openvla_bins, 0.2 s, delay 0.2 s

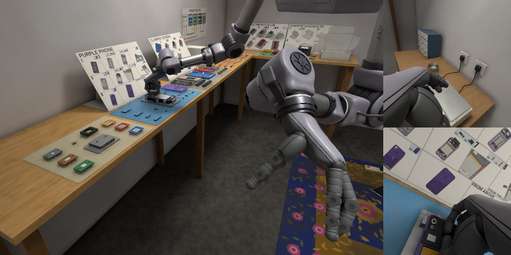R -206 -178 1235, 3 91 41, -79 -23 57, 0, tips 16 36 106, 22 54 106, 5 43 73, -11 40 65, -27 38 59. L 139 110 325, -49 87 -3, -71 -38 59, 96, tips 15 12 123, 26 -105 124, 5 -106 125, -16 -106 122, -40 -102 103. Base. Camera 457, -1 -88 -48

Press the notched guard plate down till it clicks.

129 133 130 128 128 128 18 128 128 128 128 128 128 128 128 128 128 128 128 128 128 128 128 128 128 128 128 128 255 128 128 128 128 128 128 128 128 128 128 128 128 128 128 128 128 128 128
